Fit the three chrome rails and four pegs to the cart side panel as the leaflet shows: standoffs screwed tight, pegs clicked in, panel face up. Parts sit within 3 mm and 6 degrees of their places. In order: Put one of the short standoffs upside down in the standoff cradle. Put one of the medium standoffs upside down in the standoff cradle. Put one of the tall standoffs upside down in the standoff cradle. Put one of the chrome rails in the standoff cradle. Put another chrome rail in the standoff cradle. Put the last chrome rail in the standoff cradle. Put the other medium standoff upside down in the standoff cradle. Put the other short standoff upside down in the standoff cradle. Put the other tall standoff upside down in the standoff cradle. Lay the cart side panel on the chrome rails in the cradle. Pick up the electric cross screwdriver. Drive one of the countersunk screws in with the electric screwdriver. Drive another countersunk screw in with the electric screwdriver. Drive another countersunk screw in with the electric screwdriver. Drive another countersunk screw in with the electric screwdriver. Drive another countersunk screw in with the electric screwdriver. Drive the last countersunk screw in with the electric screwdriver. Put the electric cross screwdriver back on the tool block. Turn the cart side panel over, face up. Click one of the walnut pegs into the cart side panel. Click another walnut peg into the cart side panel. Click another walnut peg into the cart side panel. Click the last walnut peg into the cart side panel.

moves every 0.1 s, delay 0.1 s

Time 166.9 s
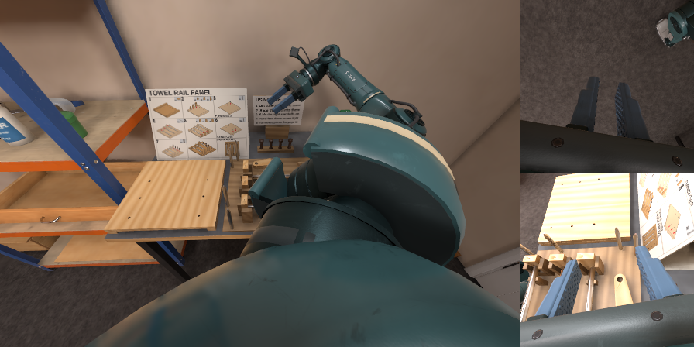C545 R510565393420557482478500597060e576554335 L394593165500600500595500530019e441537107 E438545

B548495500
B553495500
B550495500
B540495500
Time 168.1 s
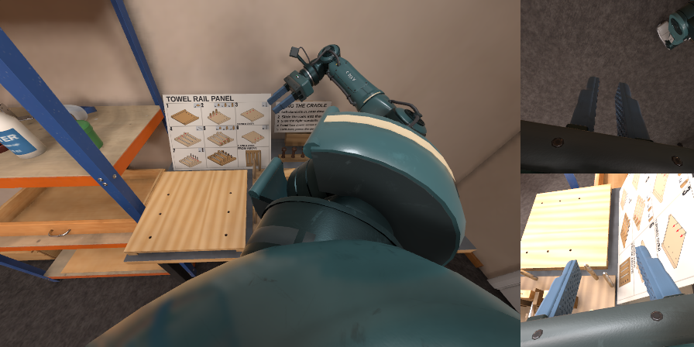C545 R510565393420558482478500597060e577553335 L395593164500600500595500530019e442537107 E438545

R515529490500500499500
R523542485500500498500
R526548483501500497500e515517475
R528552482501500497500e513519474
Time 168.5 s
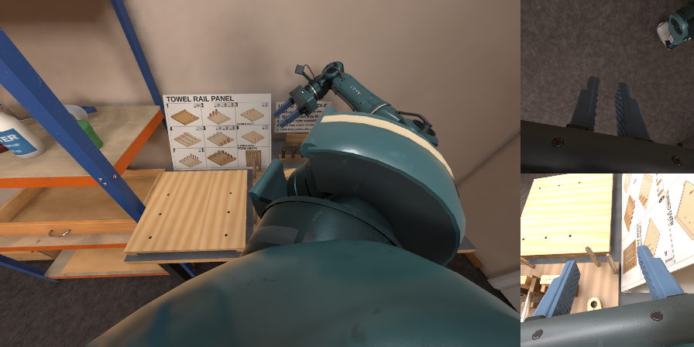C545 R518581388422560482478500598063e583559326 L395593164500600500595500530019e442537106 E438545

R527552482501500497500e511517475
R527552482500500497500e510514475
R526551482500500497500e507514479
R523545485
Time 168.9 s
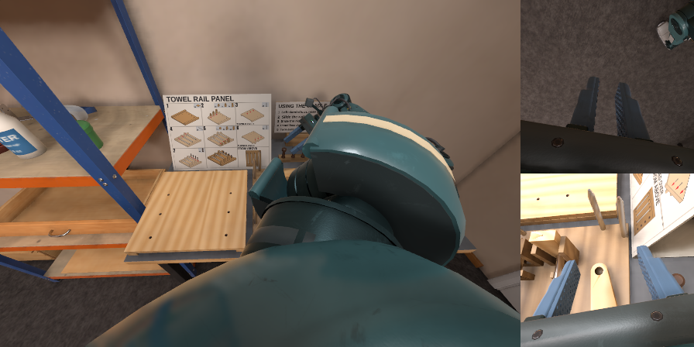C545 R529603380424563483478500598063e587566316 L395593164500600500595500530019e442537106 E438545

R517537489501500498500
R511529493
R506523496
R503513499
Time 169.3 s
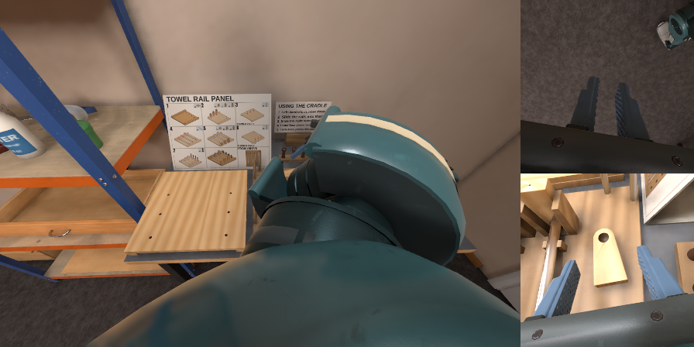C545 R535617376425564483478500598063e587569312 L395593164500600500595500530019e442537106 E438545

R501505500
hold
hold
R500509499
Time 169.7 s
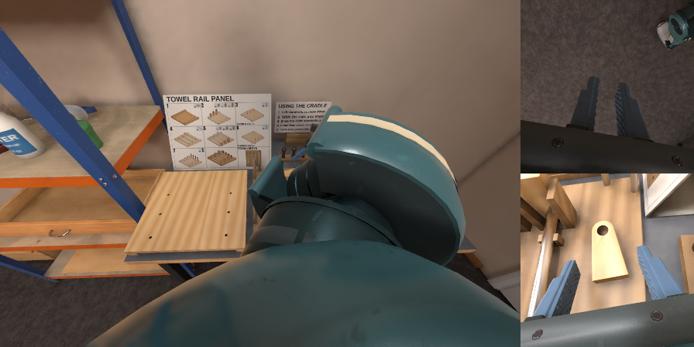C545 R535618376425564483478500598063e587569312 L395593164500600500595500530019e442537106 E438545

R501519498e496510499
R501523498
R500519499
R500511499
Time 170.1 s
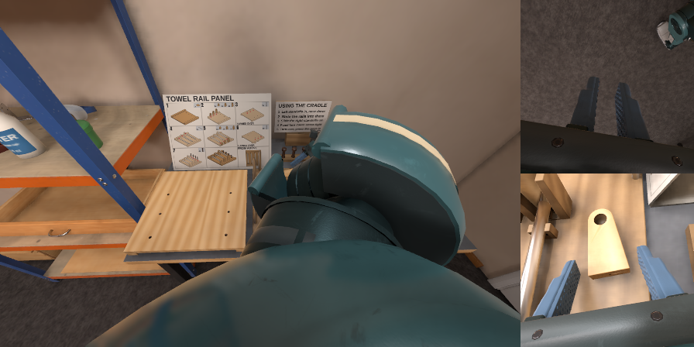C545 R535626376425564483478500598063e585573312 L395593164500600500595500530019e442537106 E438545

R500504500
hold
hold
R500500500500500500460
R500500500500500500460
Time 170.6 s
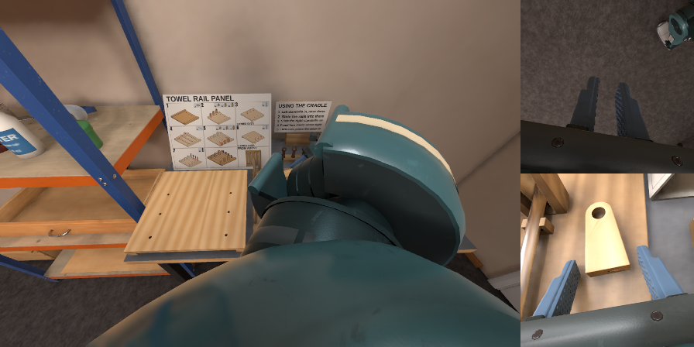C545 R535627376425564483478500598063e585573312 L395593164500600500595500530019e442537106 E438545

R500500500500500500460
R500500500500500500460
R500500500500500500460
R500500500500500500490
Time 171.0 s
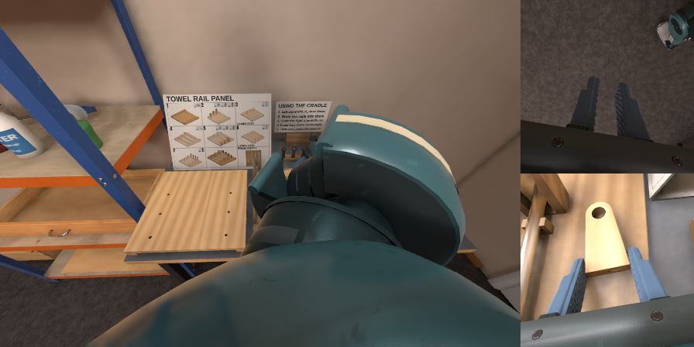C545 R535627376425564483478500598044e585573312 L395593164500600500595500530019e442537106 E438545

R500500500500500500490
R500500500500500500490
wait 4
R500487500
R501475500500501499500
R502467500503505495500
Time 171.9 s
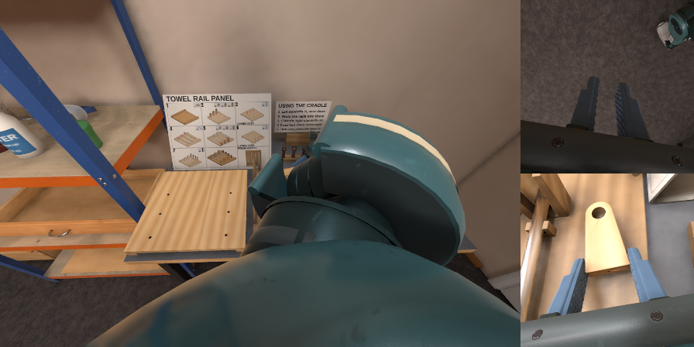C545 R535622376426565484479500598044e587571312 L395593164500600500595500530019e442537106 E438545

R504465500506509490500e517482478
R508458499509515482500e521472473
R511451499509519475500e522459475
R513449496505518469500e516446492
